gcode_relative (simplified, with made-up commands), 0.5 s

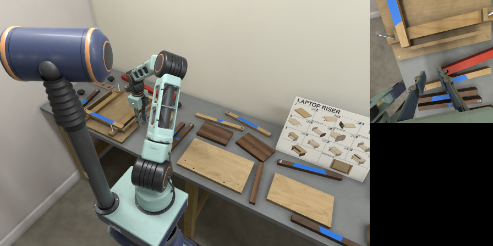R 409 348 103, 1 0 -100, 100 4 1, 36. Base. Camera -330 -310 991, 64 34 -68, 48 -88 2

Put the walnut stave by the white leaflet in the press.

G91 G1 X29.5 Y-117.1 Z-2.5 A-0.2 B0.1 C1.1 S36.3
